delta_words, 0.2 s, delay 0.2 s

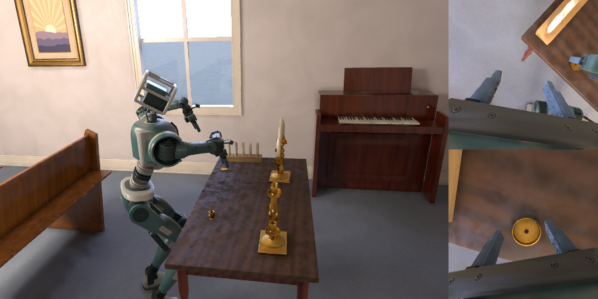R -23 889 2163, 25 97 7, 33 -2 -94, 73. L -210 694 2347, 39 91 14, 34 -1 -94, 73. Base. Camera 930, -1 34 94, 100 3 0

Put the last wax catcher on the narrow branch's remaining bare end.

R down 4 near 1 tipaway 0 L right 0 B500500500
